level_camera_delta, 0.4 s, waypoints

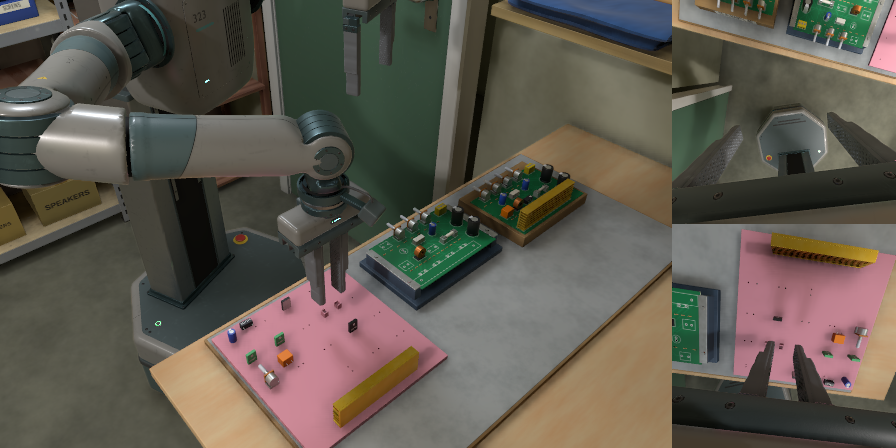R -27 657 641, 0 100 0, -77 0 -64, 29. L 52 488 1033, 0 100 0, -47 0 -88, 128. Base. Camera 753, -2 64 77, 100 2 0

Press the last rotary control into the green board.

R424525395499500500500 L500500500 B500500500
